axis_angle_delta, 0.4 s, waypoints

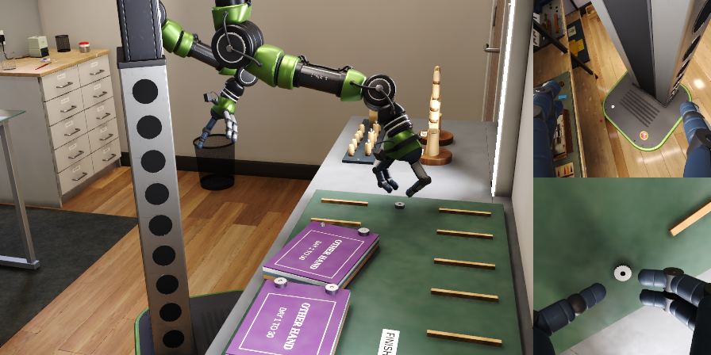R 419 -457 53, 0 0 -100, -47 88 0, 32, tips 0 -25 129, 12 24 130, -12 24 130. L 79 134 35, -36 -61 -70, -58 74 -35, 126, tips 0 75 145, 12 -74 147, -12 -74 147. Base. Camera -147 -1640 612, 20 91 -37, 97 -23 -4

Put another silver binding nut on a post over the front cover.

right position: 0.0 0.0 -3.4; rotation: -0.59 -0.74 -0.34 0.1; gripper: 3.1; thumb: 0.0 0.0 0.0; index: 0.0 0.0 0.0; middle: 0.0 -0.1 0.1
left position: 0.0 0.0 0.0
base: 0.0 0.0 0.0
